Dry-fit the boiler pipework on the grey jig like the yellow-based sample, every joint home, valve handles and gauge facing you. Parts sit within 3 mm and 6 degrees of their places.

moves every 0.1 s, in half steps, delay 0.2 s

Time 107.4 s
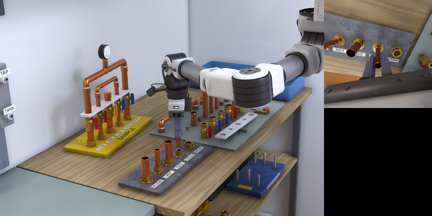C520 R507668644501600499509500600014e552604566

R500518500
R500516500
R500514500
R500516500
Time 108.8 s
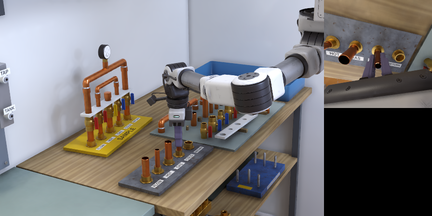C520 R507676644501600499509501600018e552607567

hold
hold
R500488500
R500466500
R503442503
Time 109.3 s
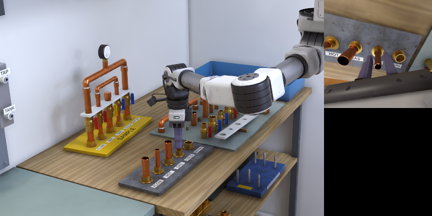C520 R507676644501600499509500600028e552607567

R505424512e493466504
R515424532e482472516
R526436560
R534456582500500500506
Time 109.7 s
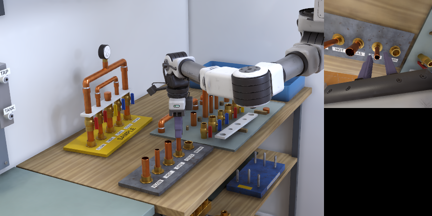C520 R509661647501600499509501600028e550601568

R539476593
R543484601
R544488602
R544490602
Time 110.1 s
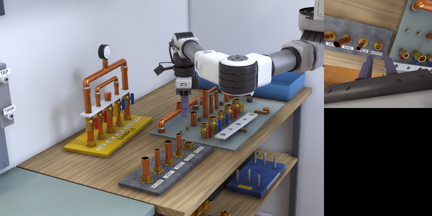C520 R515654663500600499509501600034e539597580

R544490602
R543488601
R543488601
R543488601
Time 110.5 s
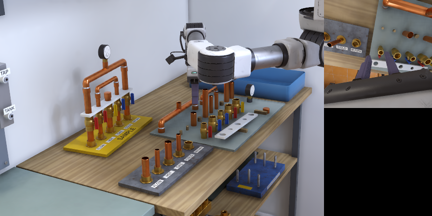C520 R526651688500600499509501600034e528594599

R542488602e473502606
R543488601e480500605
R543490601
R543488601500500500500
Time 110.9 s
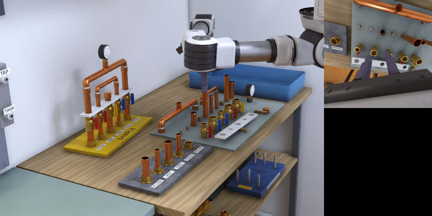C520 R534649710500600499509501600034e522593622

R544488602
R544490602
R543490601
R542488602
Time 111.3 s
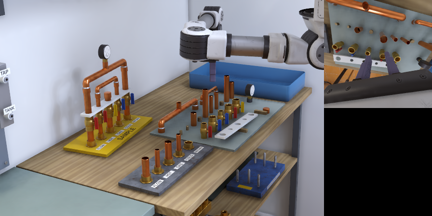C520 R542647730500600498509502600034e522591646

R542488602
R543488601
R543488601
R542490599
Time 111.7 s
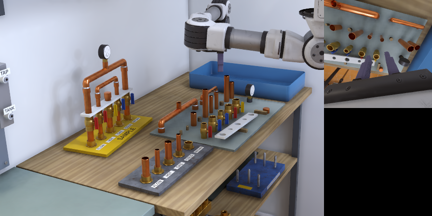C520 R551644751500600498509502600034e529589669

R538498595
R532518581
R527546567
R518574548
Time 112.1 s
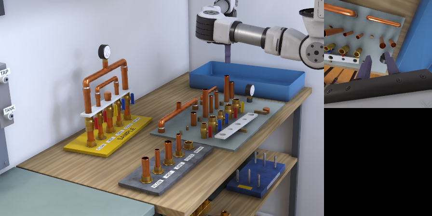C520 R560643772500600498509502600034e540589688

R511592530
R503590516
R501570507
R500542503
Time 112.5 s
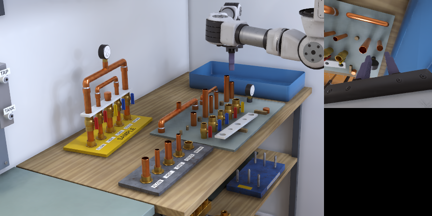C520 R564662782500600498509502600034e545598695

R500518500
hold
hold
hold
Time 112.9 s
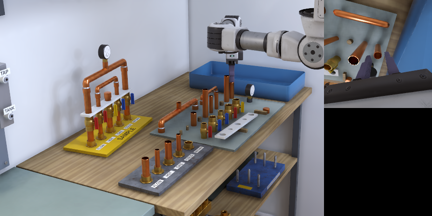C520 R564668782500600498509502600034e545601695

R500520500
R500540500
R500544500
R500532500
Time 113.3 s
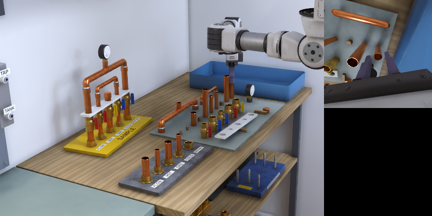C520 R564672782500600498509502600034e546603696

R499516498
hold
hold
R500500500500500500466
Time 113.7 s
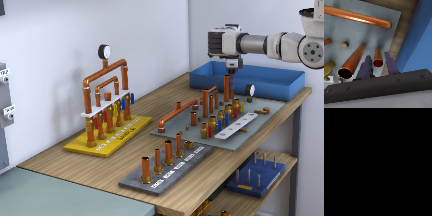C520 R564676782500600498509502600034e546605695

hold
hold
hold
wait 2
R500496500
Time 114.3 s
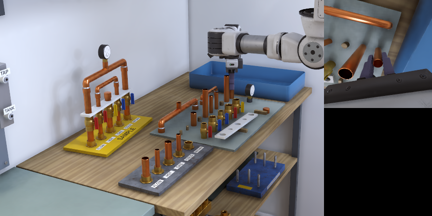C520 R564676782500600498509502600021e546605695

R500480500
R500460500
R502436499
R500416497e490464495
R496402490e489458488
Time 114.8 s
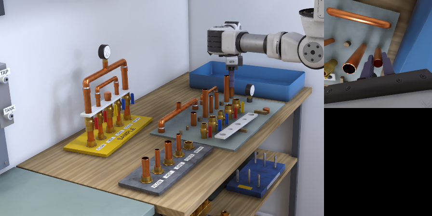C520 R564670782500600498509502600021e545601695

R494400484
R490404474
R487412467
R482426455
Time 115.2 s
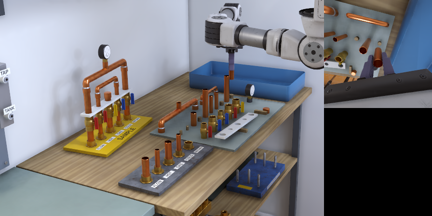C520 R563650779500600498509502600021e542591692

R478442442
R472462429
R467480420
R463500413
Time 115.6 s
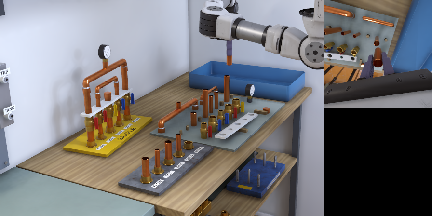C520 R558634766500600499509501600021e535584680

R462516405
R461524404
R462528405
R462530405e472526402
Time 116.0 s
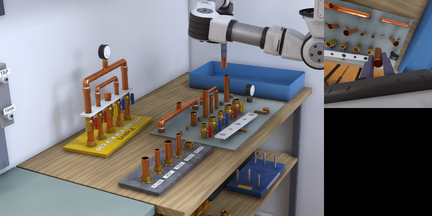C520 R551635749500600499509501600021e526585661

R462530405
R461528407
R461528407
R461528407
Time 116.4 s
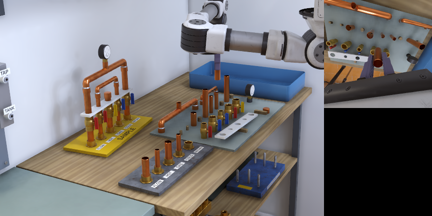C520 R543641729500600499509501600021e522590639

R462528405
R462528405
R462528405
R461528407
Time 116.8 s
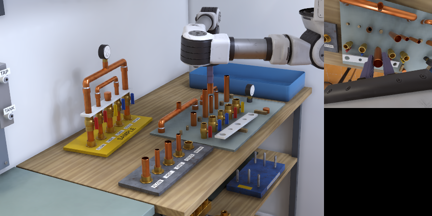C520 R535647708500600499509501600021e523594617

R459528405
R459528405e536520405
R462526405
R462528405
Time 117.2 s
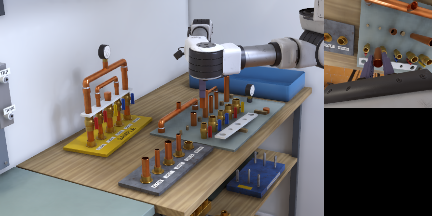C520 R527653688500600499509501600021e530597596

R462530408
R464532414
R468532424
R478528448
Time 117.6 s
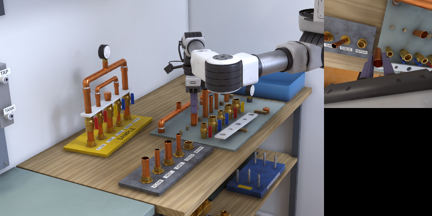C520 R518661665501600499509501600021e540600579

R489524472
R495514491
R499506498
hold
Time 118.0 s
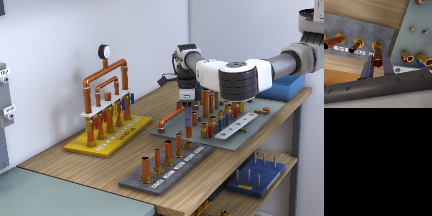C520 R515666658501600499509501600021e544602573

hold
R500508500e502510499
R500516500e501520502
R500518500e502512499
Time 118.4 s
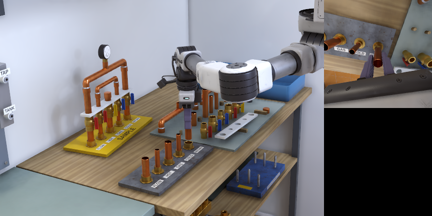C520 R515667658501600499509501600021e544603573

R500516500
R500514500
R498516501
R500520500
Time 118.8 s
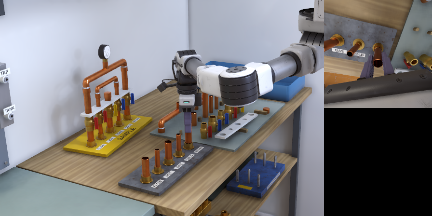C520 R515670658501600499509501600021e545605574

R500520500
R500514500
hold
hold
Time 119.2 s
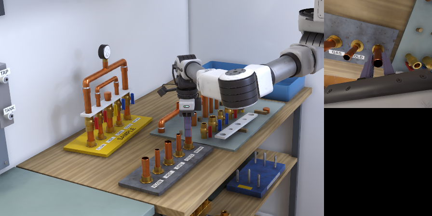C520 R515673658501600499509501600021e545607574

R500506500500500500514
hold
hold
hold
hold
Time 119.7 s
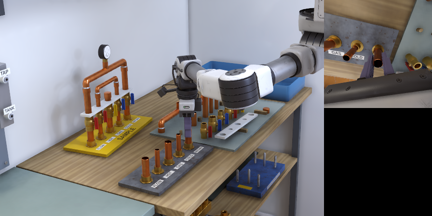C520 R515673658501600499509501600022e545607574

hold
R500486500
R500466500
R504450505
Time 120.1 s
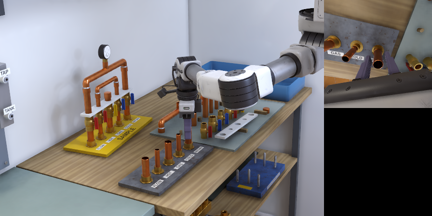C520 R515673658501600499509501600035e545606574

R508442512
R519444531
R533454553e471486534
R546470574500502500508
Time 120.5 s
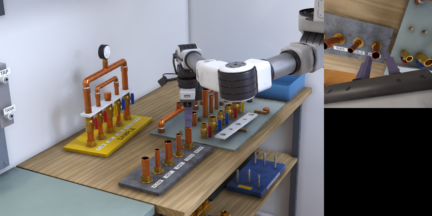C520 R517662661500600499509501600035e543600575

R553486584
R554498589
R554506589
R554510589502502499500
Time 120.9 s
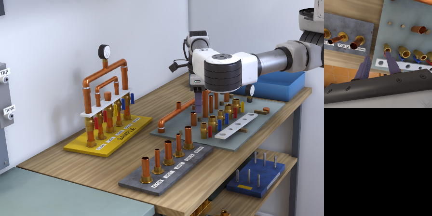C520 R527658678500600499510501600043e533599589

R554510589e464514595
R554512589
R554514589
R555514587500502500500
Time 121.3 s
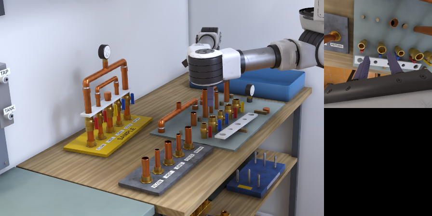C520 R539660698500600499511501599043e525601609

R554516589
R551524583
R546530577
R535534558503502500500e504526565
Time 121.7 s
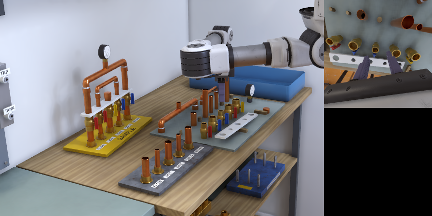C520 R551665718500600498511502599043e521603632

R519534531
R508526512
R501512504500500500500
hold
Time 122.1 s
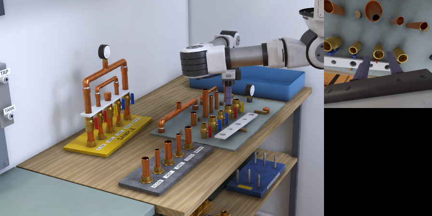C520 R555671725500600499512501599043e522607642

hold
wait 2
R500520500500498500500
R500536500500494500460
R502528499500496500460
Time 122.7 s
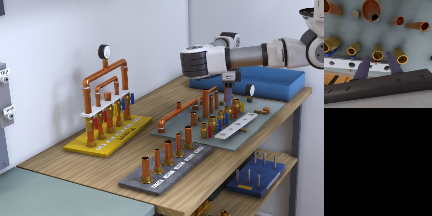C520 R555673725500600499512501599043e522608642

R499508498500498500460
hold
R500500500
R500500500500500500472
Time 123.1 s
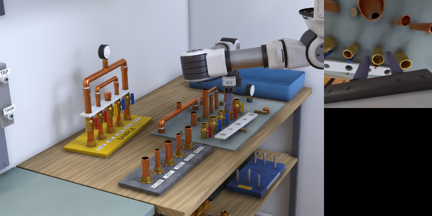C520 R555676725500600499509501600035e522609642

R500498500
R500480500
R500458500
R496436493
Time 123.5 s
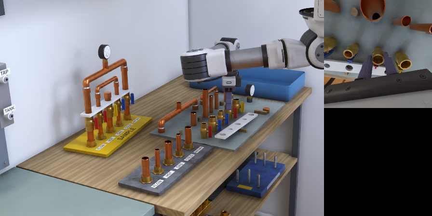C520 R555676725500600499509501600028e522609642

R490422482
R476422460e495466451
R463434439e498476428
R454452423
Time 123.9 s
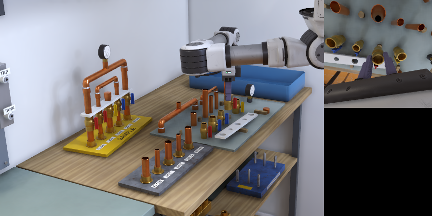C520 R552660720500600499509501600028e521601636

R448466413
R445482407
R444488406
R444494406
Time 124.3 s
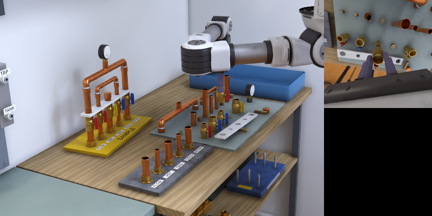C520 R541652702500600499509501600028e523598615

R444496406e536506396
R442498407
R442496407
R441494405
